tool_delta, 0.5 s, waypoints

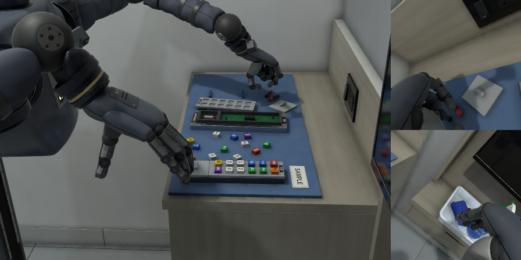R -86 383 612, 0 100 0, 100 0 0, 96, tips 15 -12 123, 21 106 124, 4 106 125, -13 107 122, -28 104 102. L 181 585 1355, 1 100 1, -93 2 -37, 10, tips 17 -28 106, 18 -64 107, 6 -43 73, -10 -41 65, -21 -39 59. Base. Camera 643, -1 47 89, 100 3 0

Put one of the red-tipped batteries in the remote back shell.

R500500500 L450453510501502562501t500500501i500498501m500500501r500500501l500500501 B500500500
